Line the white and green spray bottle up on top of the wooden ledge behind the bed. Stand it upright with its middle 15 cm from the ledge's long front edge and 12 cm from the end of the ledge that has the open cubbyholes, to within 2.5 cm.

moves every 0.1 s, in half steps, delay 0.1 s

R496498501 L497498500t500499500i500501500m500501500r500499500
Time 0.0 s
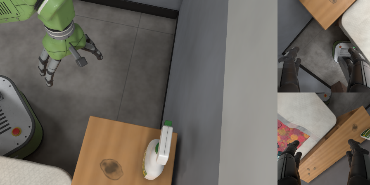C565 R433622232500600500582500557126t518426647i518574647m482574647r482426647e366576267 L466654338500600500418500443126t518574647i518426647m482426647r482574647e396619355

L501494496500502500500t500494500i500506500m500506500r500494500
L510488490500506497500t500488500i500512500m500512500r500488500
L521478479499512496500t500489500i500512500m500512500r500488500
L532466467497516494500t500491500i500511500m500511500r500489500
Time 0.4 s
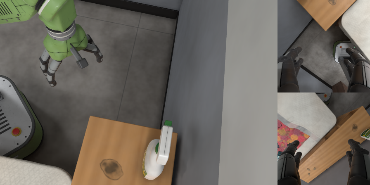C565 R432622232500600500582500557126t518426647i518574647m482574647r482426647e366576267 L468653336501600500416501446114t518565647i518435647m482435647r482565647e397619355

L548454454499522493500t500494500i500511500m500511500r500489500
L559448446497528492500t500495500i500511500m500511500r500489500
L565446440496530490500t500495500i500511500m500511500r500489500
L569448436496530490500t500493500i500511500m500511500r500489500
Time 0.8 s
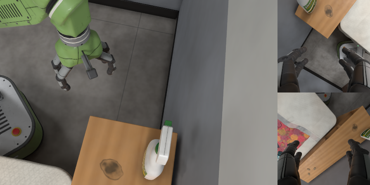C565 R433622232500600500582500557126t518426647i518574647m482574647r482426647e366576267 L479643326505600498408504461092t518556647i518449647m482449647r482551647e407613350

L570452434497532489500t500492500i500511500m500511500r500489500
L572458433496532487500t500491500i500505500m500505500r500495500
L573464432496532487500t500491500i500505500m500505500r500495500e568478460
L573470432494530489500t500491500
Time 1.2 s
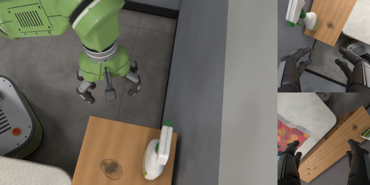C565 R433622231500600500582500557126t518426647i518574647m482574647r482426647e365576267 L495634311510599494402509484072t518546647i518459647m482459647r482541647e422607342

L575478430494530489500t500501499i500505499m500505499r500495499
L577486430494530486500t500492499i500518497m500518497r500482497
L570492437494528486500t500499500i500501500m500501500r500499500
L559496443494526489500t500490499i500508499m500508499r500492499
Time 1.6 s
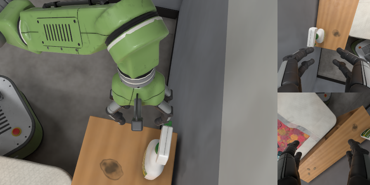C565 R433622231500600500582500557126t518426647i518574647m482574647r482426647e365576267 L512631295515598489401515506054t518539646i518470645m482470645r482530645e437600333

R493498501 L545498457496520490500t500500501i500491501m500491501r500509501
L530498473496512493500
L513500487497506494500i500493501m500493501r500507501
L501500496
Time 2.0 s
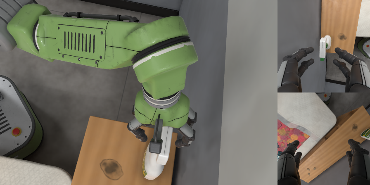C565 R433622231500600500582500557126t518426647i518574647m482574647r482426647e365576267 L522631287517597485403519518058t518537647i518464646m482464646r482536646e444595328

Lt500500499
hold
hold
hold
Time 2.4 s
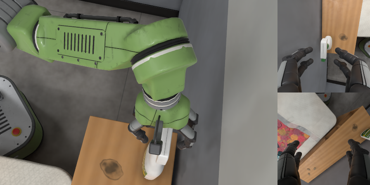C565 R433622231500600500582500557126t518426647i518574647m482574647r482426647e365576267 L522631286518597484404521518059t518538646i518462647m482462647r482538647e444595328

hold
L494496503
hold
L494496503
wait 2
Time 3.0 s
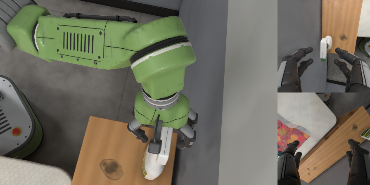C565 R433622231500600500582500557126t518426647i518574647m482574647r482426647e365576267 L522631287518597484404521518060t518538646i518462647m482462647r482538647e444596328

L497506500t500497500i500503500m500503500r500497500
L499516499t500495500i500505500m500505500r500495500
L500530497i500505500m500505500r500495500
L504538496t500495500i500505500m500505500r500495500e503510497
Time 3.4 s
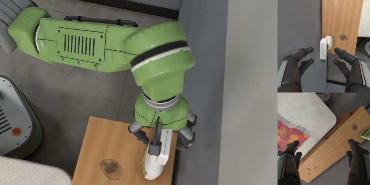C565 R433622231500600500582500557126t518426647i518574647m482574647r482426647e365576267 L522633286518597484404521518053t518534646i518465647m482465647r482535647e444597328

L504542496t500495500i500505500m500505500r500495500e503508497
L503538494i500505500m500505500r500495500
L501534496t500496500i500505500m500505500r500495500
L501526496t500496500i500505500m500505500r500495500
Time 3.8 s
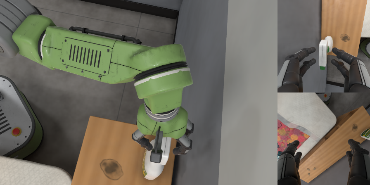C565 R433622231500600500582500557126t518426647i518574647m482574647r482426647e365576267 L524643285518597484404520518042t518529646i518471647m482471647r482529647e444599328

L500518497t500496500i500505500m500505500r500495500
L499510499t500496500i500505500m500505500r500495500
L497504500t500496500i500505500m500505500r500495500
L496502501t500496500i500505500m500505500r500495500
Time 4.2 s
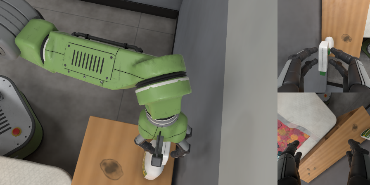C565 R433622231500600500582500557126t518426647i518574647m482574647r482426647e365576267 L525647284518597484404521518031t518524646i518477647m482477647r482523647e445601327

Lt500496500i500505500m500505500r500495500
Lt500496500i500502500m500505500r500495500
Lt500496501i500500499m500506500r500494500
Lt500496500m500501499r500499499
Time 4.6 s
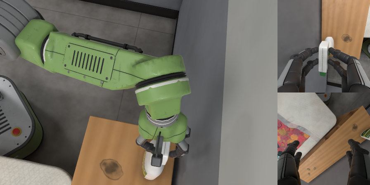C565 R433622231500600500582500557126t518426647i518574647m482574647r482426647e365576267 L525647284518597484404521518023t518519646i518479647m482481647r482519647e444601327

Lt500495500r500500499
Lt500495498i500509498m500510497r500490497
L496494501t500487494i500522492m500524490r500477491
L496486501t500480490i500532486m500534484r500468485
L487476501t500481491i500529487m500531485r500470486
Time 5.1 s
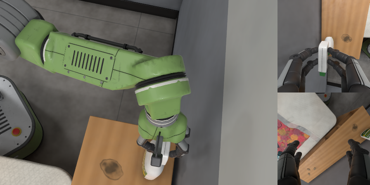C565 R433622231500600500582500557126t518426647i518574647m482574647r482426647e365576267 L524647284518597484404520518020t518516646i518480646m482482647r482517647e444601327

L473464502t500482492i500526488m500528487r500472487
L453462502t500483492i500524489m500526488r500473487
L431472505t500484493i500523491m500525489r500474488
L425484505t500485493i500521491m500524489r500475488
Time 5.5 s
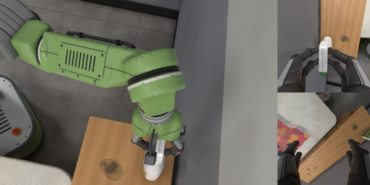C565 R433622231499600500582500557126t518426647i518574647m482574647r482426647e365576267 L520643284518597484404521518018t518516646i518482646m482483647r482517647e441604328

L435496503i500521492m500524490r500476489
L452500503m500523490
L469500503
L482498502t500485494i500520492
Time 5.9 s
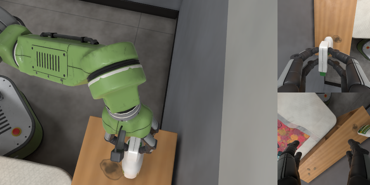C565 R432622231500600500582500557126t518426647i518574647m482574647r482426647e365576267 L507643285518597484404521518019t518516646i518481646m482483647r482517647e432612330

hold
hold
Lt500486494
hold
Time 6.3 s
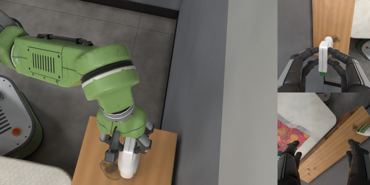C565 R433622231500600500582500557126t518426647i518574647m482574647r482426647e365576267 L505644285518597484404520518019t518516646i518481646m482483647r482517647e431613330

Lm500522491r500477490
hold
L496490501
hold
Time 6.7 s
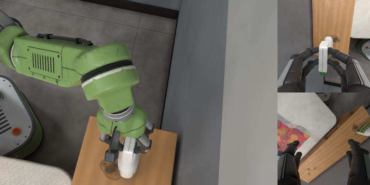C565 R433622231500600500582500557126t518426647i518574647m482574647r482426647e365576267 L505644285518597484404520518019t518516646i518481646m482483647r482517647e431613330

hold
hold
L494500500
L494510500
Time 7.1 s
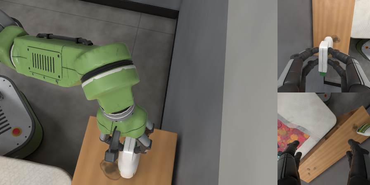C565 R433622231500600500582500557126t518426647i518574647m482574647r482426647e365576267 L505644285518597484404521518019t518516646i518481646m482483647r482517647e431613330

L496512501
L496506501
L496498501
hold
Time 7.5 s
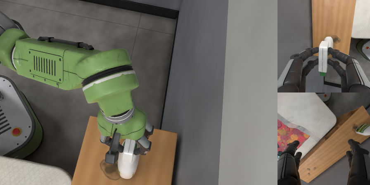C565 R433622231500600500582500557126t518426647i518574647m482574647r482426647e365576267 L505647285518597484404521518019t518516646i518481646m482482647r482517647e430615330

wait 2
L496500501t500489496i500515495m500517494r500482493
L496498501t500496499i500505499m500506499r500494498
Lt500501500i500499500m500499500r500501500
L496496501t500501500i500499500r500501500
L494488503t500502500i500499500m500499500r500502500
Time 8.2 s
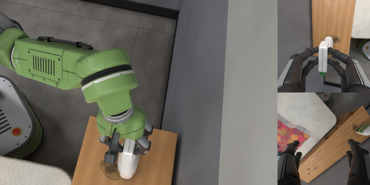C565 R433622231500600500582500557126t518426647i518574647m482574647r482426647e365576267 L505647285518597484404521518021t518517647i518480647m482481648r482518647e430615330

L492476506t500502500i500498500m500498500r500502500
L489454509t500506499i500495499m500494499r500506499
L485434513t500511500i500489500m500488499r500510500
L482418513t500515500i500485500m500485499r500515500
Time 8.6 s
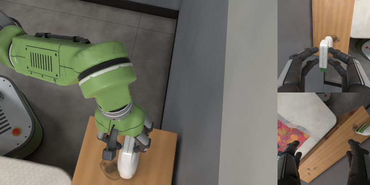C565 R433622231500600500582500557126t518426647i518574647m482574647r482426647e365576267 L504642286518597484404521518027t518521647i518477647m482478647r482521647e430613330

L480416514t500517500i500483500m500483500r500517500
L483432511t500517500i500482500m500483500r500518500
L489454509t500518500i500481500m500483500r500518500
L494476503t500518500i500481500m500482500r500519500
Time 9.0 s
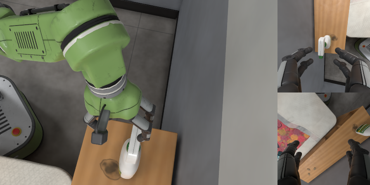C565 R432622231500600500582500557126t518426647i518574647m482574647r482426647e365576267 L501626289518597484404521518065t518540647i518459647m482460647r482539647e430604331

Lt500517500i500481500m500482500r500519500
Lt500518499i500482499m500482499r500518499
Lt500516500i500485499m500483499r500517499
Lt500510500
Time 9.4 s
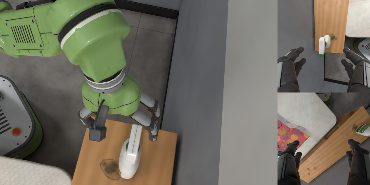C565 R433622231500600500582500557126t518426647i518574647m482574647r482426647e365576267 L500623289518597484404521518112t518563647i518435647m482437647r482563647e430602331

Li500496500
Lt500502500
Lt500501500
hold
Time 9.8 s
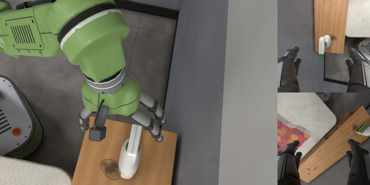C565 R433622231500600500582500557126t518426647i518574647m482574647r482426647e365576267 L500623289518597484404521518126t518574647i518426646m482426646r482574646e430602331

hold
hold
hold
hold
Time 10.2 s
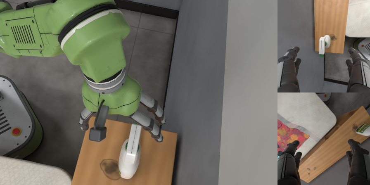C565 R433622231500600500582500557126t518426647i518574647m482574647r482426647e365576267 L500623289518597484404521518126t518574647i518426647m482426646r482574646e430602331

hold
hold
hold
hold
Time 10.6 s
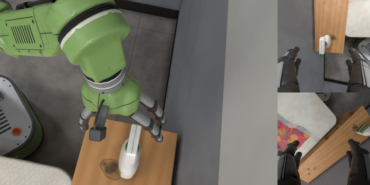C565 R433622231500600500582500557126t518426647i518574647m482574647r482426647e365576267 L500623289518597484404521518126t518574647i518426647m482426646r482574646e430602331

hold
hold
hold
hold
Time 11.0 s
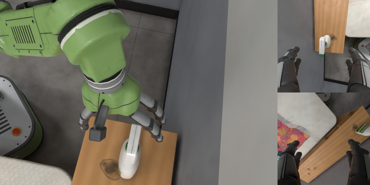C565 R433622231500600500582500557126t518426647i518574647m482574647r482426647e365576267 L500623289518597484404521518126t518574647i518426647m482426646r482574646e430602331

done
